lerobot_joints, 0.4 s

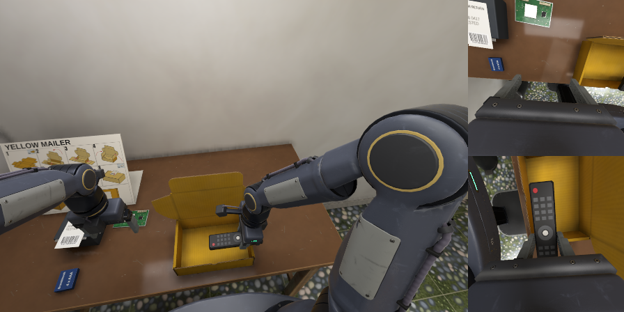R joints -36 26 -16 130 -4 28 -64, 319 -73 139, 1 19 -98, 100 -3 1, 43. L joints -28 8 -37 119 -19 53 3, 354 283 213, 0 0 -100, 0 -100 0, 100. Torso joints 570. Base. Camera 52 -11 766, 70 -10 -71, -13 -99 0
{"right_j1.pos": -35.8, "right_j2.pos": 25.6, "right_j3.pos": -16.3, "right_j4.pos": 130.1, "right_j5.pos": -4.2, "right_j6.pos": 27.9, "right_j7.pos": -63.7, "right_grip.pos": 40, "left_j1.pos": -28.0, "left_j2.pos": 8.2, "left_j3.pos": -36.7, "left_j4.pos": 118.6, "left_j5.pos": -18.9, "left_j6.pos": 53.3, "left_j7.pos": 3.1, "left_grip.pos": 91, "t1.pos": 569.6, "forward.pos": 0.0, "left.pos": 0.0, "turn_left.pos": 0.0}

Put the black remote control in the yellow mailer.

{"right_j1.pos": -38.1, "right_j2.pos": 36.6, "right_j3.pos": -11.0, "right_j4.pos": 122.3, "right_j5.pos": 2.7, "right_j6.pos": 24.7, "right_j7.pos": -63.2, "right_grip.pos": 36, "left_j1.pos": -28.1, "left_j2.pos": 8.1, "left_j3.pos": -36.7, "left_j4.pos": 118.7, "left_j5.pos": -18.9, "left_j6.pos": 53.3, "left_j7.pos": 3.1, "left_grip.pos": 91, "t1.pos": 569.6, "forward.pos": 0.0, "left.pos": 0.0, "turn_left.pos": 0.0}
